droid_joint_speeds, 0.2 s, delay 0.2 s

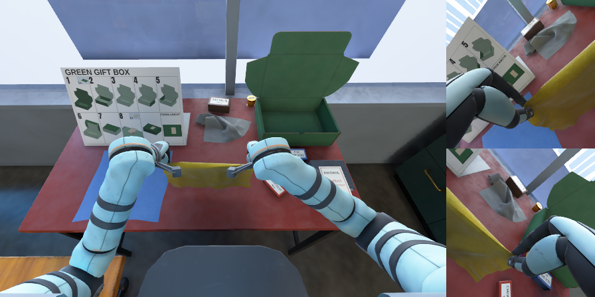R joints 28 24 -43 125 52 -129 102, 389 -81 967, 0 0 -100, 100 0 0, 0, tips 13 33 103, 14 46 104, 6 38 52. L joints 10 13 -19 131 43 -124 69, 388 163 968, 0 0 -100, -100 -1 0, 0, tips 13 -34 103, 14 -46 104, 6 -38 52. Torso joints 344. Base. Head 0 52. Camera 86 0 1465, 58 0 -81, 0 -100 0

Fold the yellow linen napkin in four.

[-0.03, 0.07, -0.12, -0.10, -0.21, 0.29, -0.07, 1.00, 0.000, 0.000, 0.000, 0.000, 0.000, 0.000, 0.000, 0.000, 0.000, -0.07, 0.10, -0.10, -0.09, -0.16, 0.29, -0.05, 1.00, 0.000, 0.000, 0.000, 0.000, 0.000, 0.000, 0.000, 0.000, 0.000, 0.000, 0.000, 0.000, 0.00, 0.00, 0.00]
